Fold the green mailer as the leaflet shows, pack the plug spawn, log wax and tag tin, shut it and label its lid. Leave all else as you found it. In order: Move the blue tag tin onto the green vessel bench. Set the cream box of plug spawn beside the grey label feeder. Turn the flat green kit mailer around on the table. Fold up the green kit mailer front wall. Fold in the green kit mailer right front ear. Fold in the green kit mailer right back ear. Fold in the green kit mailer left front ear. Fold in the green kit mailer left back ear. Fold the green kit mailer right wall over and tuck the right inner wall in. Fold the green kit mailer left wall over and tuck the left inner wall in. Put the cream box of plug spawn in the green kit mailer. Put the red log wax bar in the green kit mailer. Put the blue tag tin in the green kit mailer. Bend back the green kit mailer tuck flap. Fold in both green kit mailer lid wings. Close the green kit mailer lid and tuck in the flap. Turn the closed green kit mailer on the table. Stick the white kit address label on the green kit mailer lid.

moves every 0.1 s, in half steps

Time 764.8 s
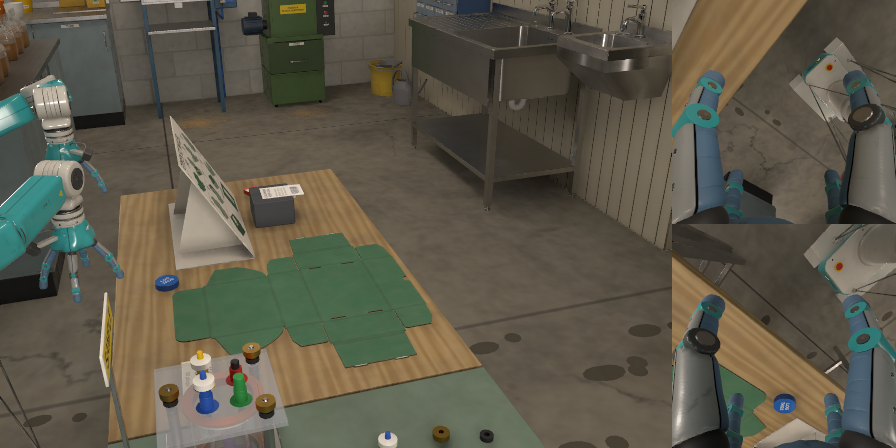C526 R369665539499600500478500598126t500427623i572500623m500572623r428500623e352620469 L341647611499600500523500403126t500573623i573500623m500427623r427500623e309605675

R498498501 L497498499
R498490501e501504504 L497490499
R497474499e501510504 L498476501e506500498
R497460499e500504506 L498460501e508498497
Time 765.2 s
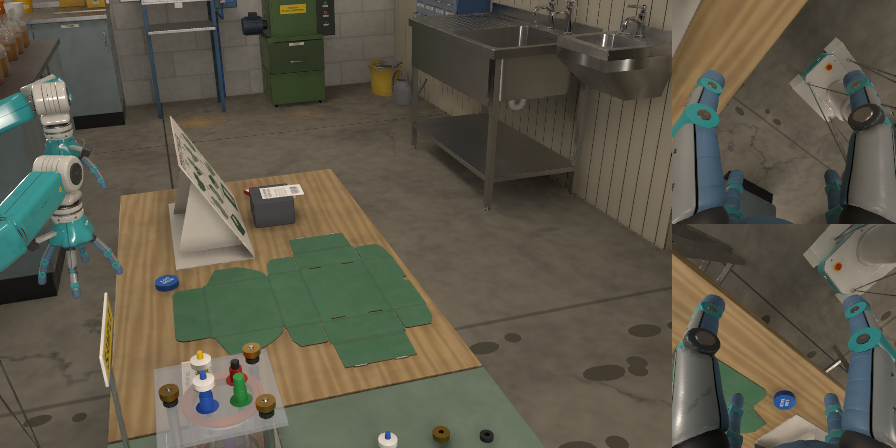C526 R369662539499600500478500598126t500427623i572500623m500572623r428500623e352621470 L341645611499600500523500403126t500573623i573500623m500427623r427500623e309605674

R499458498e498496507 L497458499e505488496
R499464498e498496507 L497464499e503486497
R499478498e500508506 L498478501e504498499
Re502514506 L500492500e506508498
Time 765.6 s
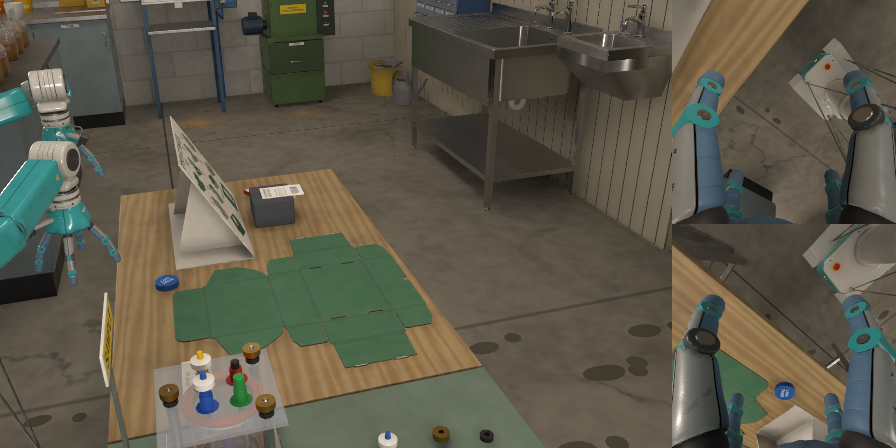C526 R369655539499600500478500598126t500427623i572500623m500572623r428500623e352621471 L341638611499600500523500403126t500573623i573500623m500427623r427500623e310603674

R498498501 Le502506499
hold
hold
hold
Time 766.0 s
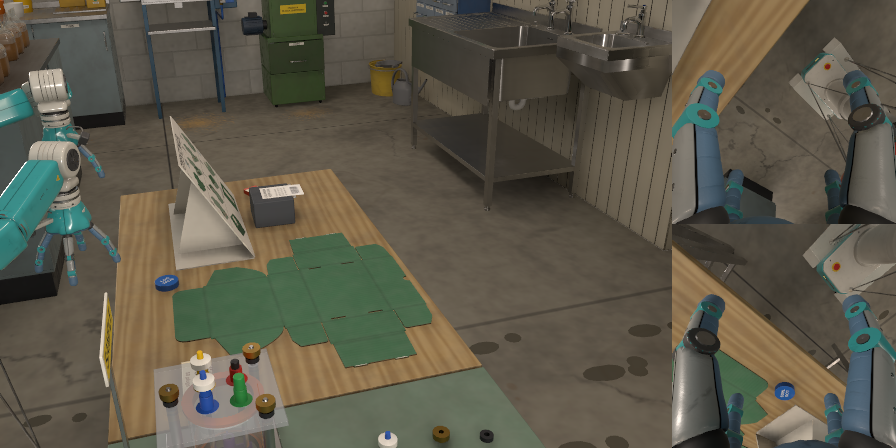C526 R369656539499600500478500598126t500427623i572500623m500572623r428500623e352622472 L341638611499600500523500403126t500573623i573500623m500427623r427500623e311603674

B504500499
B516500496
B532500491
B543499485
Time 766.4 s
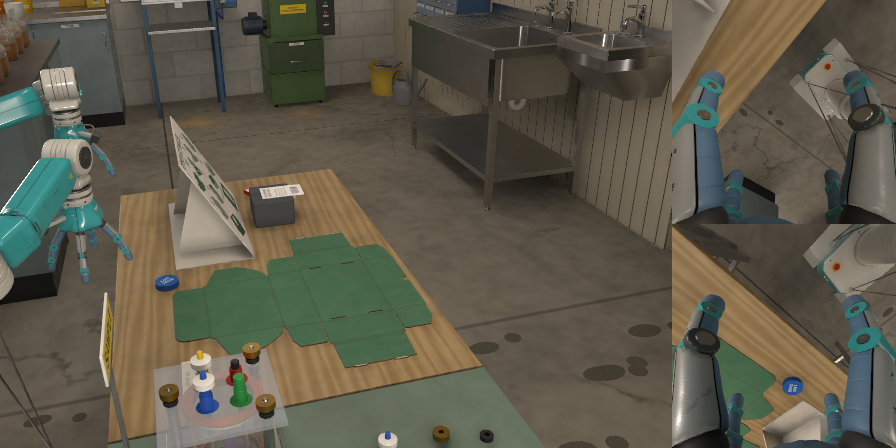C526 R375655540500600500479500598126t500427623i572500623m500572623r428500623e359622472 L348638612500600500522500402126t500573623i573500623m500427623r427500623e319603675

B548499483
B545499487
B536498493
B520498499
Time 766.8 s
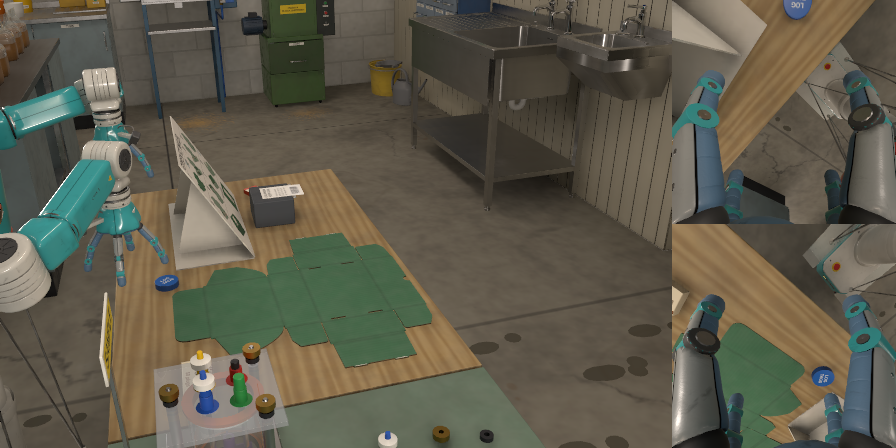C526 R394656538499600500484500599126t500427623i572500623m500572623r428500623e372622471 L371638612499600500517500401126t500573623i573500623m500427623r427500623e343603676

hold
hold
hold
hold
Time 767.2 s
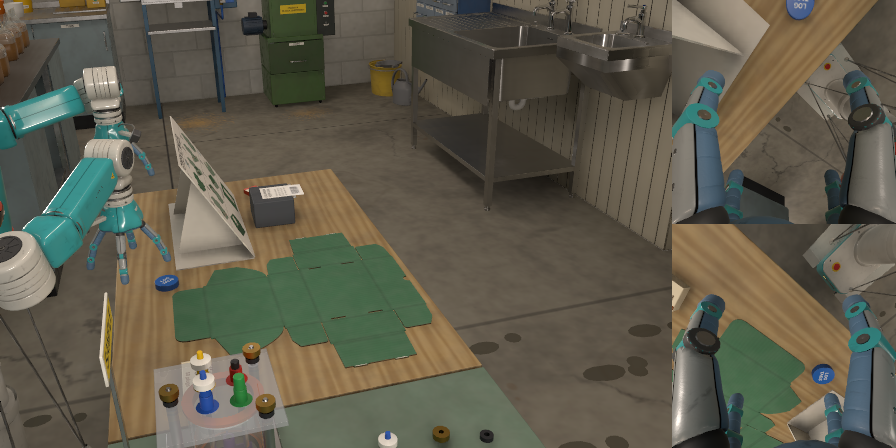C526 R394655539499600500483500599126t500427623i572500623m500572623r428500623e374622472 L370638612499600500518500402126t500573623i573500623m500427623r427500623e343603676

hold
hold
hold
hold
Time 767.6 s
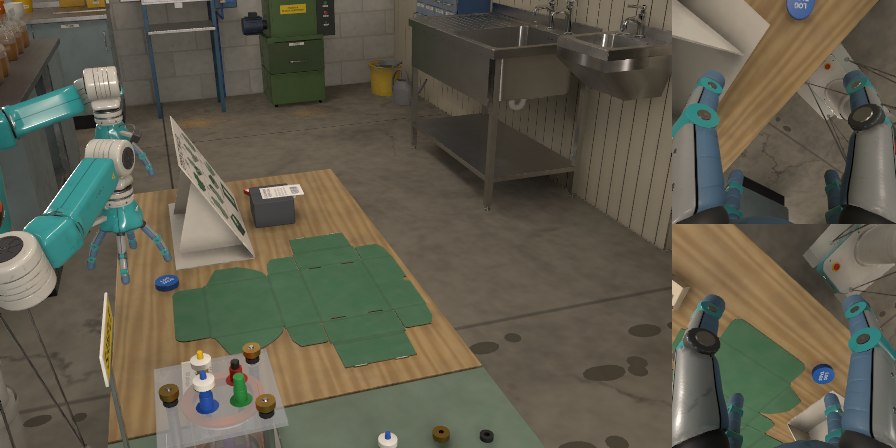C526 R394655539499600500483500599126t500427623i572500623m500572623r428500623e375622472 L370638613499600500518500402126t500573623i573500623m500427623r427500623e343603676

B500500500
hold
R500498500502502499500
R507500502505506496500
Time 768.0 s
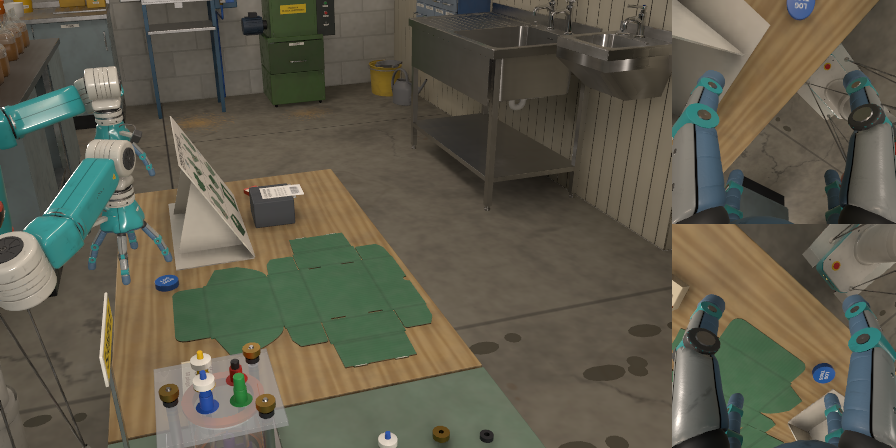C526 R395656539499600501484499599126t500427623i572500623m500572623r428500623e375622472 L370638613499600500518500402126t500573623i573500623m500427623r427500623e343603676

R514504504507508496500
R518506504509510495500
R523506507512514492500e495500487
R530506507515518488500e493498481
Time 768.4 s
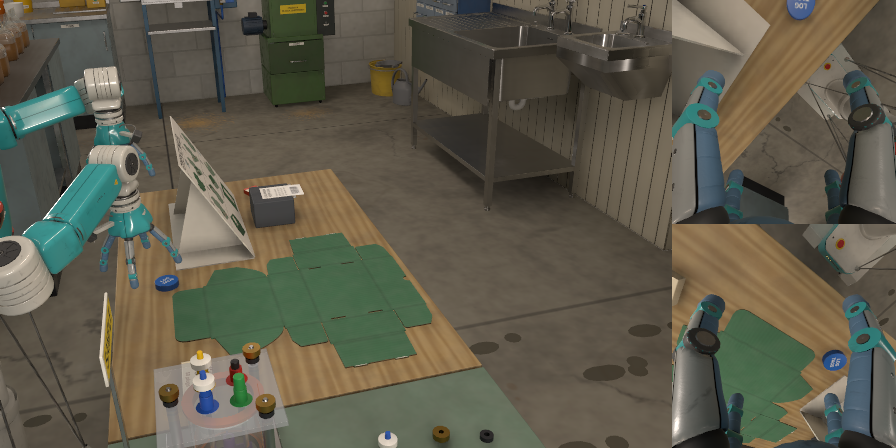C526 R400658541505600508493492599126t500427623i572500623m500572623r428500623e374623471 L370638613499600500518500402126t500573623i573500623m500427623r427500623e343603676

R535508505519522487500e490502478
R544508504521524487500e491504480
R549508502522524484500e490506478
R555508500525524481500e486510473
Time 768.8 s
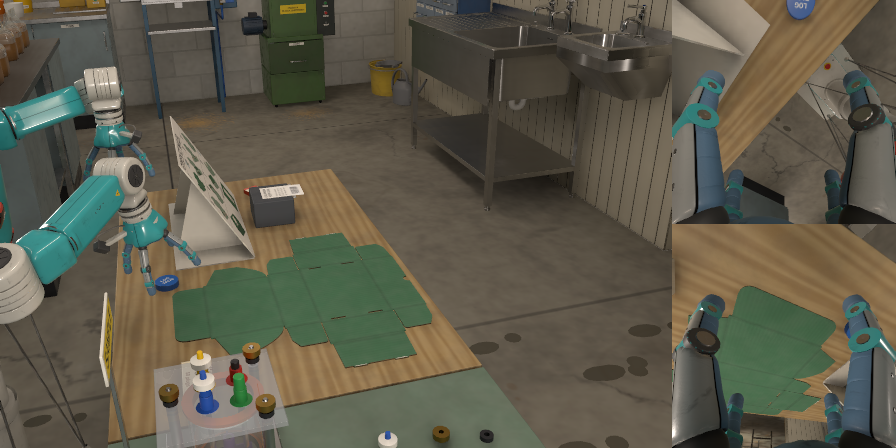C526 R411660542519596521509477597126t500427623i572500623m500572623r428500623e372624466 L370638613499600500518500402126t500573623i573500623m500427623r427500623e343604676

R563502497529526479500e483510470
R567498492530528477500e483508470
R569496487530528477500e483506470
R570492482531526474500e480508467
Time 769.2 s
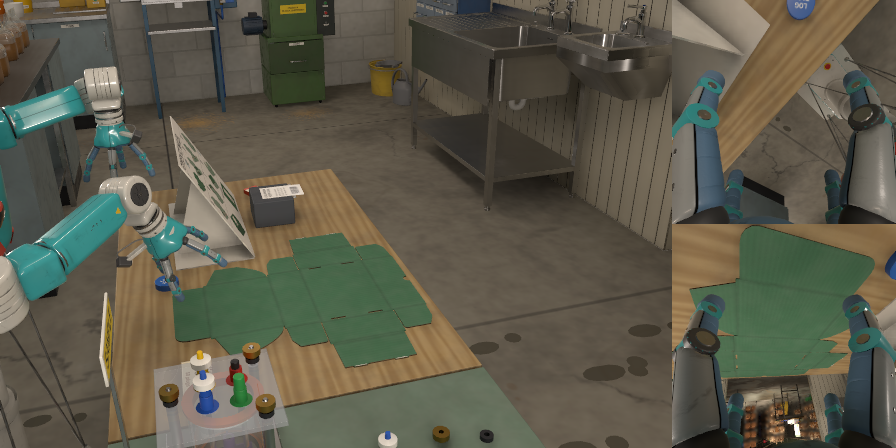C526 R427660540540584535522454586126t500427623i572500623m500572623r428500623e369625460 L371638613499600500518500402126t500573623i573500623m500427623r427500623e343603676

R570488476533524472500e477508464
R568482470534522469500e478504465
R567474466533518467500e475502464
R562464464532512464500e476502468
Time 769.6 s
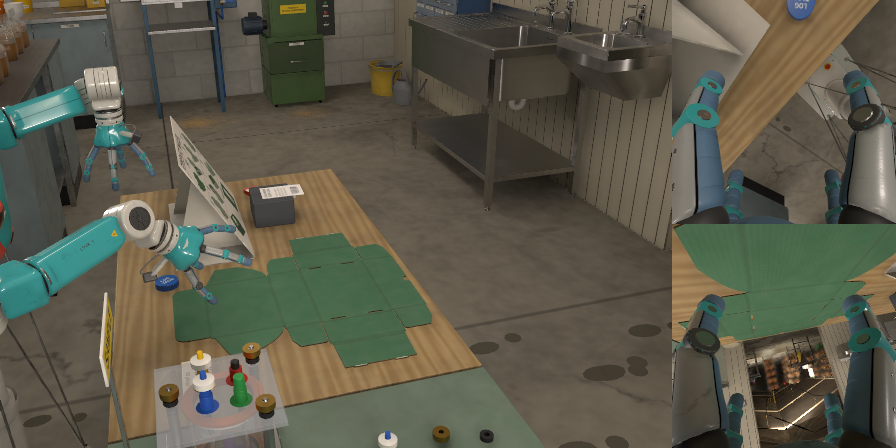C526 R442656533564562546520430568126t500427623i572500623m500572623r428500623e364626453 L371638613499600500518500402126t500573623i573500623m500427623r427500623e343603676

R552458465529506460500e474502467
R542450469526498457500e478502474
R532440476522490452500e479502476
R519430487513480447500e483500481
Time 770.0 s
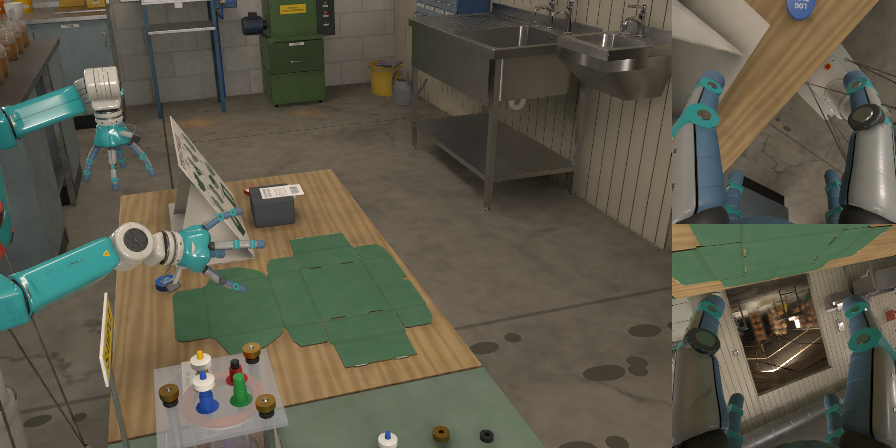C526 R451644527577529556491417555126t500427623i572500623m500572623r428500623e359626447 L370638613499600500518500402126t500573623i573500623m500427623r427500623e343603676

R502424499505472441500e487500486
R484422514497464436500
R465428527487456431500
R452440538478452429500e500500500
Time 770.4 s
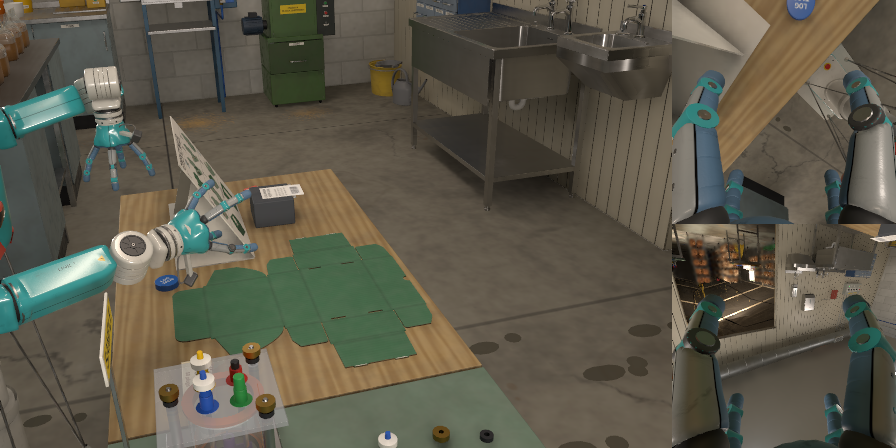C526 R448630531567501574446432550126t500427623i572500623m500572623r428500623e356625444 L370638613499600500518500402126t500573623i573500623m500427623r427500623e343603676

R439456544470450430500e506502506
R430480543463450430500e504502505
R428498537459452431500e507498508
R432518530455452437500e510498511
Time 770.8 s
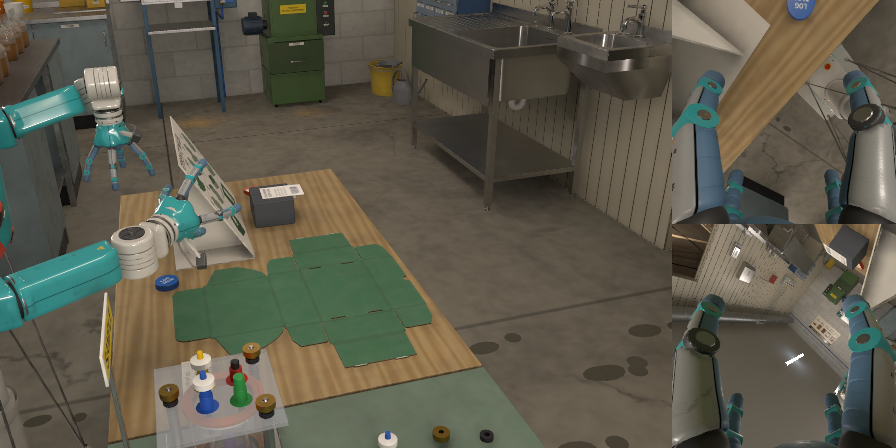C526 R434625540534498594407483533126t500427623i572500623m500572623r428500623e358625446 L370638613499600500518500402126t500573623i573500623m500427623r427500623e343603676

R439536519450454441500e510500511
R448550507449454444500e513498514
R458556493448456448500e513494514
R468562481446460453500e513494514
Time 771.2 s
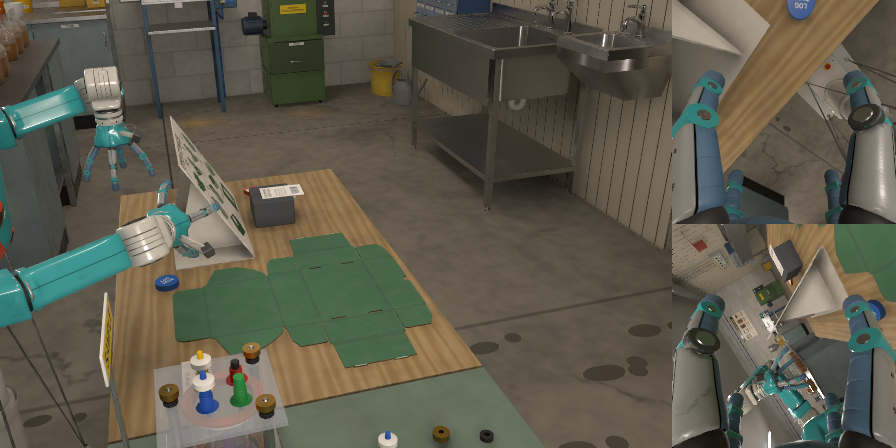C526 R421638541502532595406533491126t500427623i572500623m500572623r428500623e360625448 L370638613499600500518500402126t500573623i573500623m500427623r427500623e343603676

R478564472445464458500e513496514
R486564460445466464500e511496513
R496558451445470468500e511496513
R504550444446472472500e511494513
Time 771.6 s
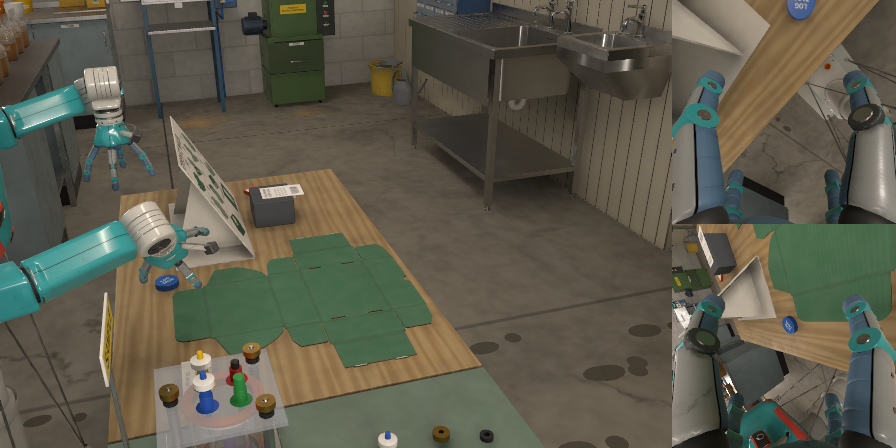C526 R419652532494568573423544453126t500427623i572500623m500572623r428500623e362624451 L370638613499600500518500402126t500573623i573500623m500427623r427500623e343603676

R509544440447476476500e511496513
R512536437450480479500e508496510
R515524433454482482500e508494510
R516518435456486488500e508494512
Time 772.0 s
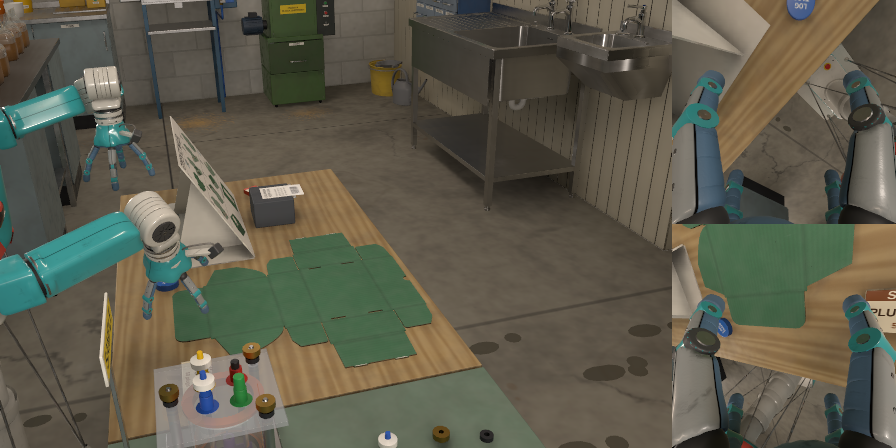C526 R421661517495590543438531428126t500427623i572500623m500572623r428500623e364623453 L370638613499600500518500402126t500573623i573500623m500427623r427500623e343603676

R515512440458490489500e508494510
R512506443461492492500e508498510
R509502446466494493500e507500508
R510496454471494495500e502498506
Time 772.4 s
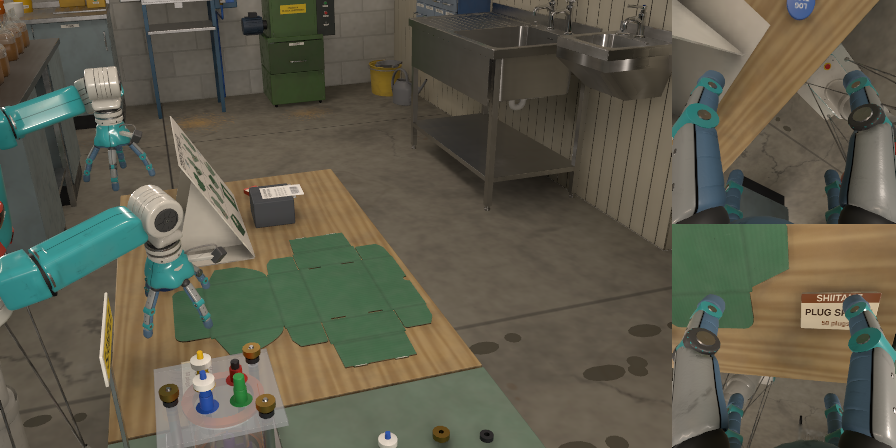C526 R424663504498599517444513418126t500427623i572500623m500572623r428500623e365622455 L370638613499600500518500402126t500573623i573500623m500427623r427500623e343603676

R507494459475496496500e507496508
R505494466480498496500e504500505
R504494473482498498500
R502494480487500498500
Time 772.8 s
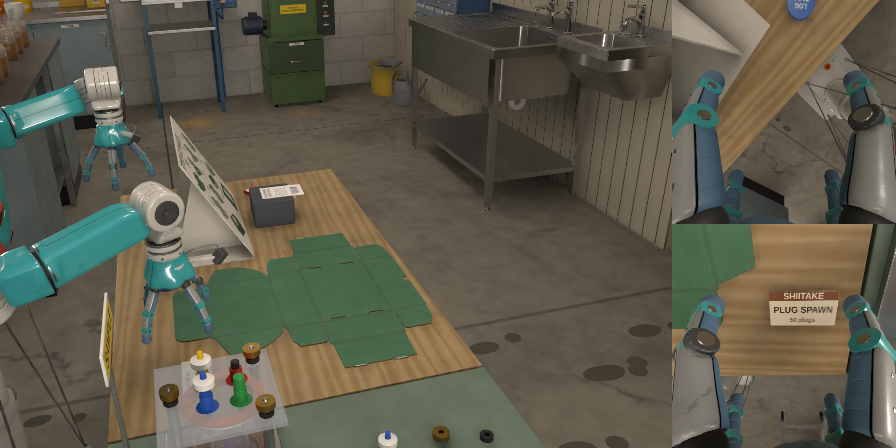C526 R426662497500600502446502416126t500427623i572500623m500572623r428500623e366622456 L370638613499600500518500402126t500573623i573500623m500427623r427500623e343603676

R501496489491500499500
R500496494
hold
hold
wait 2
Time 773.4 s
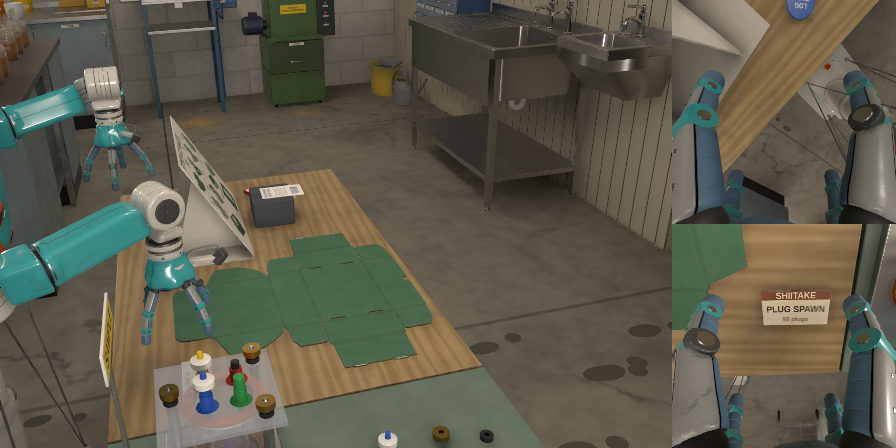C526 R426662496500600500446500416126t500427623i572500623m500572623r428500623e366621456 L370638613499600500518500402126t500573623i573500623m500427623r427500623e343603676

hold
R496494499
hold
hold
hold
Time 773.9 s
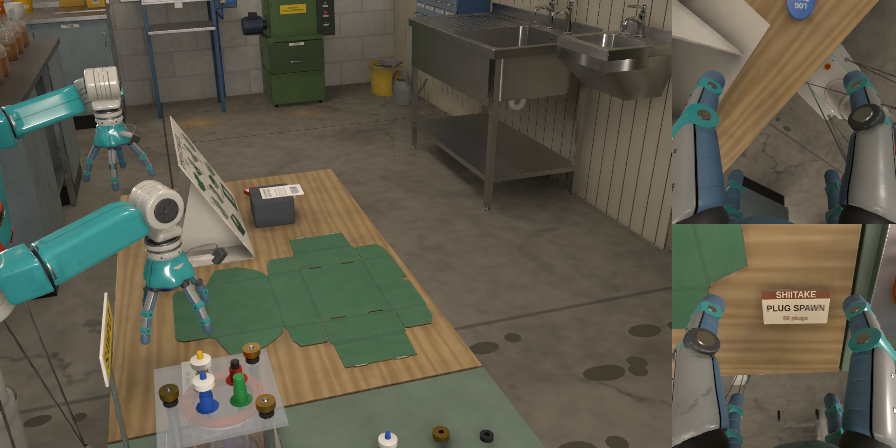C526 R426661496500600500446500416126t500427623i572500623m500572623r428500623e366621456 L370638613499600500518500402126t500573623i573500623m500427623r427500623e343603676

R503510497t500505500i495500500m500495500r505500500 L524520458500504500500t500492500i491500500m500509500r509500500e519492464
R507524496 L550544417500508500500t500488500i488500500m500512500r512500500e540498425
R510532492 L562554398501508497500t500489500i489500500m500511500r511500500
R510530492t500504500i496500500m500496500r504500500 L562554403499508498500t500491499i490500499m500510499r510500499
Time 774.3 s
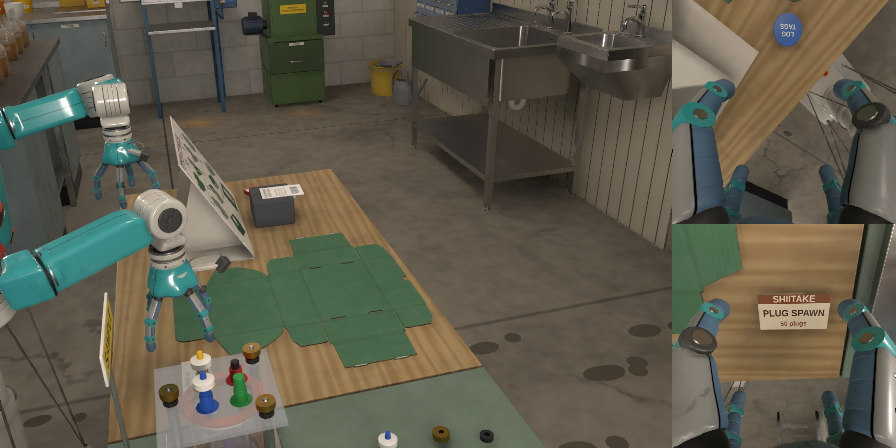C526 R427666495500600500446500416122t500432623i567500623m500567623r433500624e366623456 L379646598499600500514500401111t500562623i562500624m500438624r438500624e350604663

R506526494500498500500t500503501i495500501m500495501r505500501 L560560410499508498500t500494500i489500500m500511500r511500500
R506528494t500514503i477500503m500477503r523500503 L559568418499508498500t500495500i489500500m500511500r511500500
R510528492t500501501i496500501m500496501r504500501 L553580446t500495500i488500500m500512500r512500500
R509528495t500512501i482500501m500482501r518500501 L545590476499502498500t500494500i495500500m500505500r505500500
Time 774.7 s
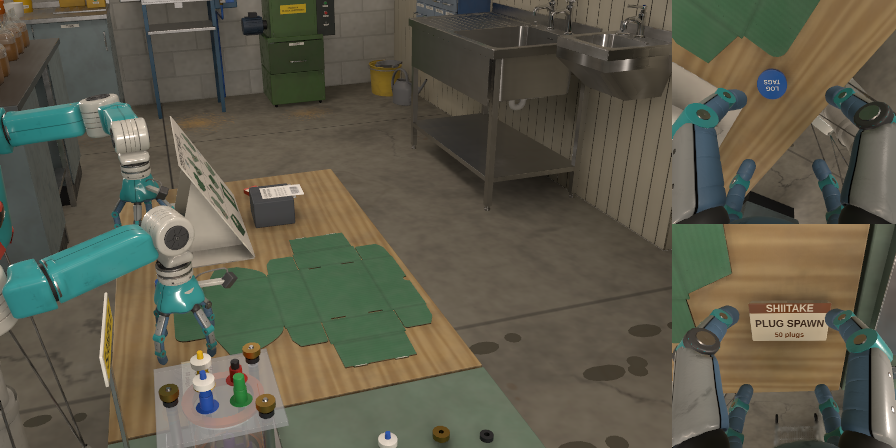C526 R429673493500600500447500415100t500441626i554500626m500554626r446500626e367626457 L392662582499600500508500400092t500555623i550500623m500450623r450500623e355612644

R507528496t500494497i511500497m500511497r489500497 L535592498t500492500i495500500m500505500r505500500
R508526493t500495498 L528582507t500492500
R504514494 L515548507i485500498m500515498r515500498
Lt500501500i499500500m500501500r501500500
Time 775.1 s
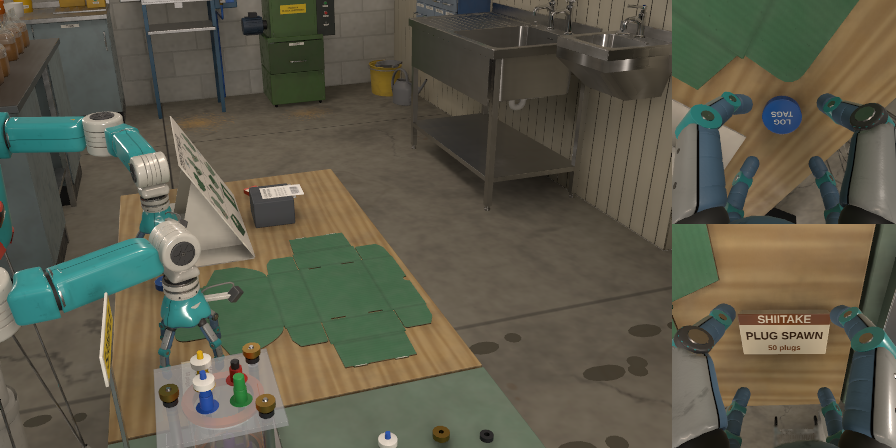C526 R431678492500600500447500415113t500436624i562500624m500562624r438500624e367628458 L398678582500600500508500400077t500546623i544500623m500456623r456500623e356621641

L498498501t500497500i494500500m500506500r506500500
Ri501500500m500501500r499500500 Lt500499500i506500501m500494501r494500501
Lt500498500i504500500m500496500r496500500
R500512500502498499500 L496508501
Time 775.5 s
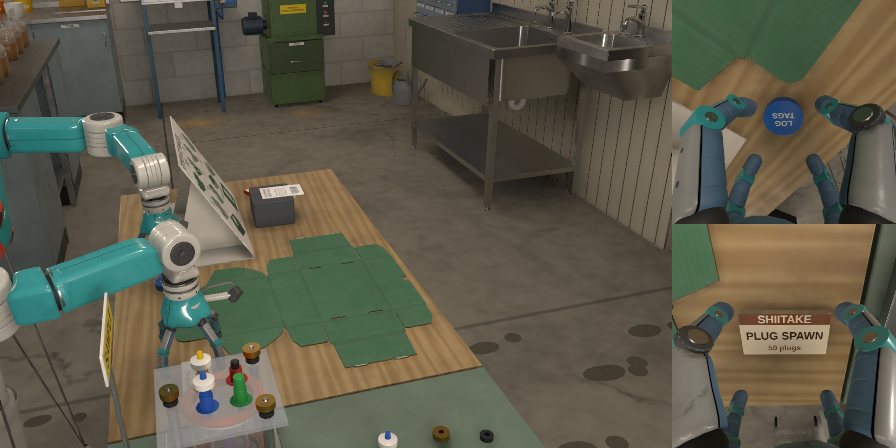C526 R431678492500600500447500415116t500435623i565500623m500565623r435500623e367628458 L398679582500600500508500400073t500545623i542500623m500458623r458500623e356621641

R500538500 L490532508500502500500
R498554501t500502500i498500500m500498500r502500500 L489548512t500498500i497500500m500503500r503500500
R498550501t500506501i492500502m500492502r508500502 L493546511t500494499i491500499m500509499r509500499
R500540500t500502500i499500500m500499500r501500500 L496538506t500499500i498500500m500502500r502500500
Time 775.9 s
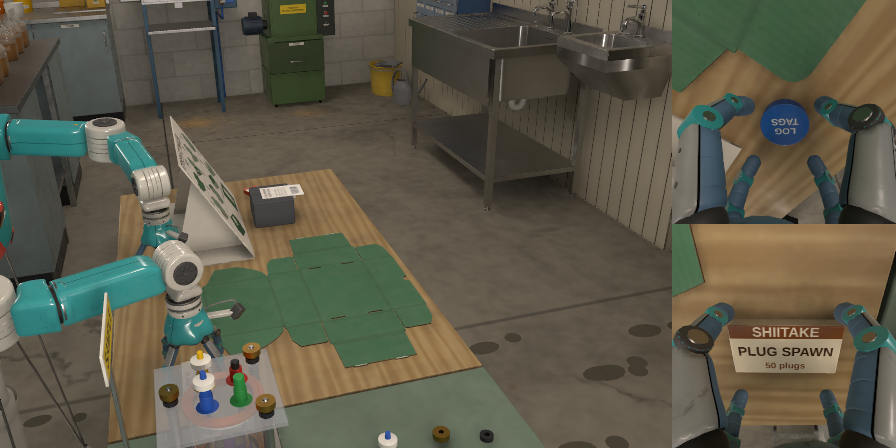C526 R431688492500600501447500415113t500437624i563500623m500563623r437500623e366633458 L397688584500600500507500400072t500543623i542500623m500458623r458500623e355626643

R499530498t500504500i494500501m500494501r506500501 L496534501t500494499i493500499m500507499r507500499
R498520501t500499499i500500499m500500499r500500499 L498524501t500500501i503500500m500497500r497500500
Rt500501500i498500500m500498500r502500500 L497512499
R498498501t500505501i492500501m500492501r508500501 L497500499
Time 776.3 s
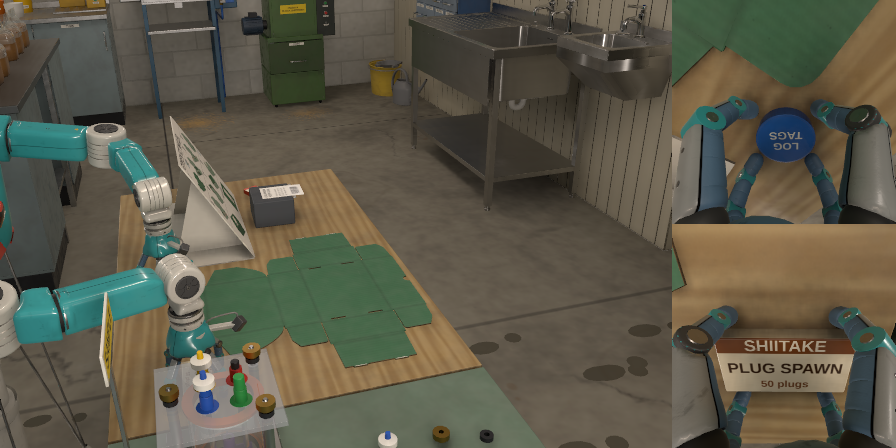C526 R431693492500600500447500415107t500439623i560500624m500560624r440500624e366635459 L396693585500600500507500400068t500541623i540500623m500460623r460500623e355629643

Rt500501500i501500500m500501500r499500500 Lt500501500
Rt500504499i497500499m500497499r503500499 L500496500t500495499i495500500m500505500r505500500
Ri499500499m500498499r501500499 Li495500500m500505500r505500500
Rt500503499m500497499 Lt500495499
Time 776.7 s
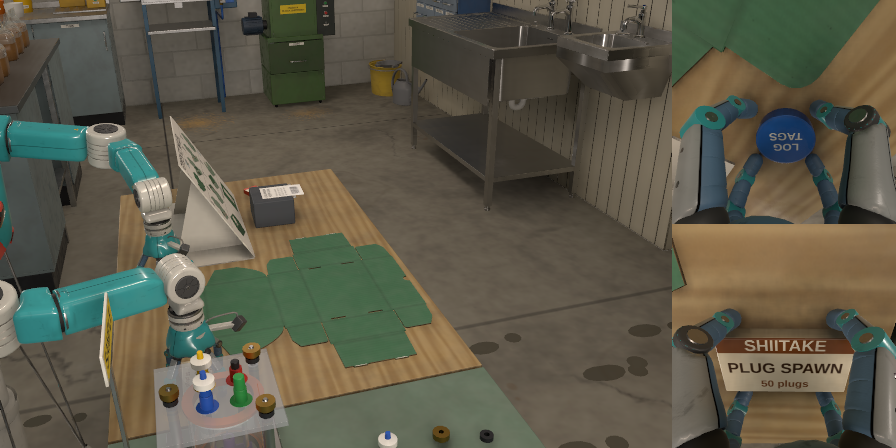C526 R431693492500600500447500415100t500443623i556500623m500557623r444500623e366635459 L397693585500600500507500400064t500538623i539500623m500461623r461500623e355629643

Rt500503500i496500500m500495500r504500500 Lt500495500i495500500m500505500r505500500
Rt500504500i495500500m500495500r505500500 Li496500500m500504500r504500500
Rm500495500 Lt500496500i496500500m500504500r504500500
Rt500503500i495500500m500495500r505500500 Lt500496500i496500500m500504500r504500500
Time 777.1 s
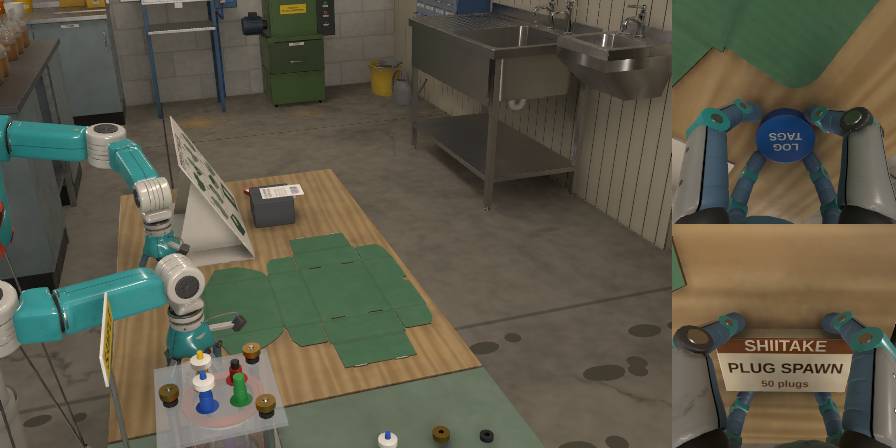C526 R431693492500600501447500415091t500447623i552500623m500552623r448500623e366635459 L396693585500600500507500400055t500533623i534500623m500466623r465500623e355629643

Rt500503500i495500500m500495500r505500500 Lt500496500i496500500m500504500r504500500
Ri495500500m500495500r505500500 Lt500496500i496500500m500504500r504500500
Rt500503500i495500500m500495500r505500500 Lt500501500i496500500m500499500r499500500
Rt500503500i500500499m500499500r505500500 Lt500499500i498500500m500502500r502500500
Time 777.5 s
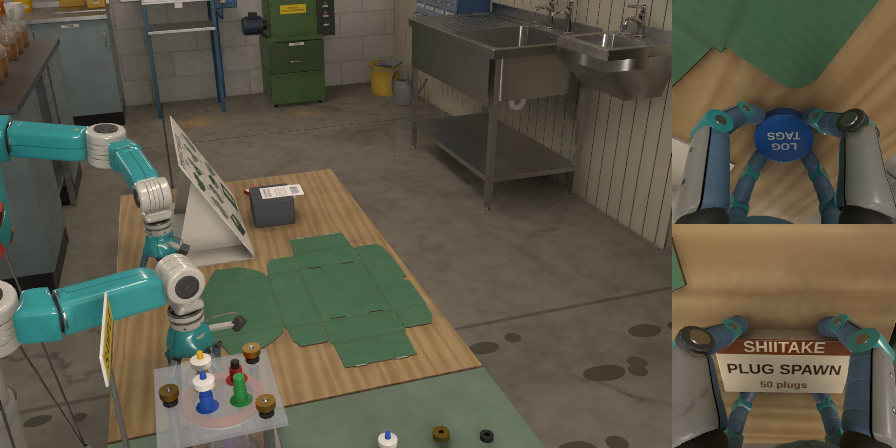C526 R431693492500600501447500415084t500450623i548500623m500547623r453500623e366635459 L396693585500600500507500400051t500531623i532500623m500467623r467500623e355629643

Rt500504500r505500500 Lt500495498i493500498m500508498r508500498
Rt500501501i496500500m500496500r503500500 Lt500490497i488500496m500513496r513500496
Rt500504500i489500500m500490499r508500499 Lt500490497i486500496m500514496r514500496
Rt500508500i484500499m500484498r513500498 Li487500496
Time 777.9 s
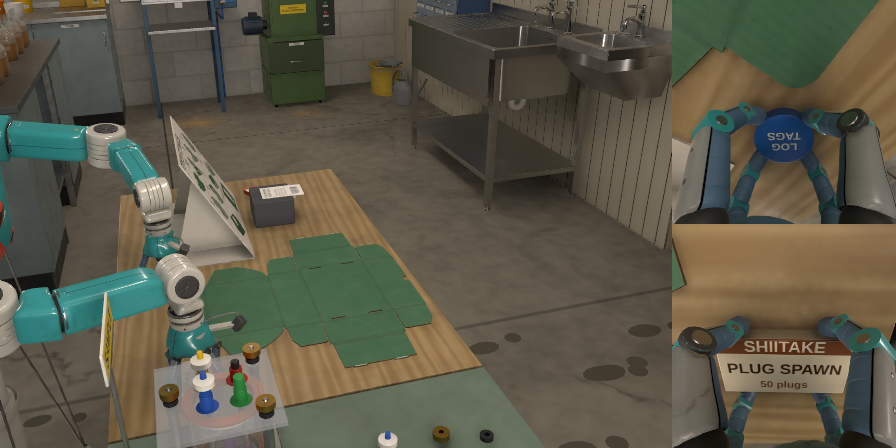C526 R431693492500600501447500415082t500451623i547500623m500546623r455500623e366635459 L396693585500600500507500400048t500530623i530500623m500469623r469500623e355629643

Rt500509499i484500498r514500498
hold
hold
Ri486500499
